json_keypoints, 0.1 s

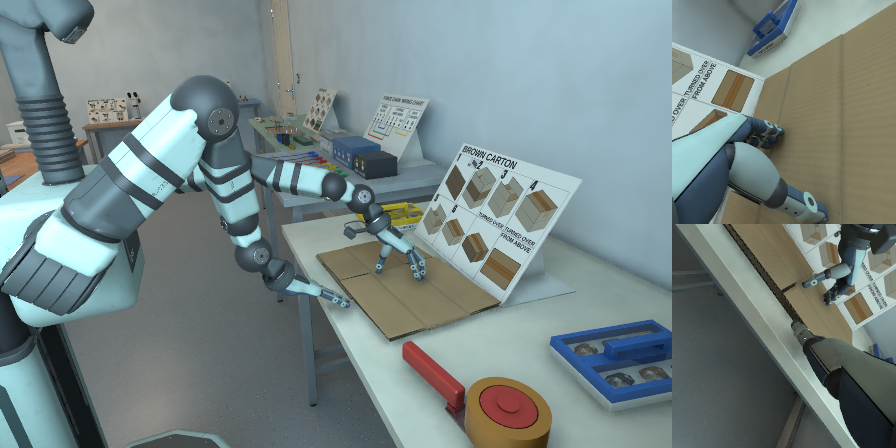R 436 -90 779, 0 -2 -100, 100 6 0, 23, tips 46 88 62, 23 118 85, 4 129 86, -15 122 82. L 679 -44 804, 0 -2 -100, -74 67 -1, 81, tips 13 10 103, 18 -89 104, 2 -91 105, -11 -90 102. Base. Camera 277 -795 1282, 29 88 -38, 94 -33 -5
{"right": {"points": [436.7, -87.6, 898.8, 414.7, -91.1, 778.9, 457.8, -88.3, 778.7], "thumb": [46.5, 87.5, 62.4], "index": [22.5, 117.9, 84.8], "middle": [3.6, 128.8, 85.8], "ring": [-14.9, 121.8, 82.1]}, "left": {"points": [678.8, -42.0, 924.1, 641.4, -10.2, 803.6, 716.2, -77.4, 804.6], "thumb": [13.1, 10.4, 103.1], "index": [17.8, -89.1, 104.3], "middle": [1.8, -90.9, 105.2], "ring": [-10.6, -90.0, 102.1]}, "base": [0.0, 0.0, 0.000]}

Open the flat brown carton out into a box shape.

{"right": {"points": [439.8, -87.8, 897.3, 417.3, -91.2, 777.4, 460.9, -88.4, 777.2], "thumb": [46.3, 87.6, 62.4], "index": [22.8, 120.0, 81.7], "middle": [3.7, 129.0, 85.6], "ring": [-15.3, 121.2, 81.6]}, "left": {"points": [680.1, -42.1, 908.6, 637.8, -8.0, 790.4, 712.8, -74.4, 786.9], "thumb": [13.1, 9.9, 103.3], "middle": [-1.9, -103.1, 102.6], "ring": [-10.5, -90.1, 102.1]}, "base": [0.1, -0.1, -0.001]}
